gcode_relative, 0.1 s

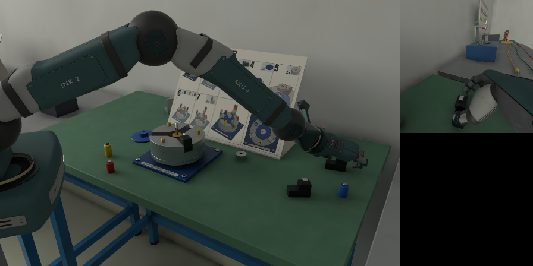R 849 29 36, 46 50 -73, 74 -68 0, 50, tips 15 14 124, 24 79 126, 7 79 126. Base. Camera 303 -649 505, 21 88 -43, 97 -25 -3

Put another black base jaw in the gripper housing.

G91 G1 X0.5 Y-0.2 Z0.1 A-1.4 B1.6 C0.9 S49.3
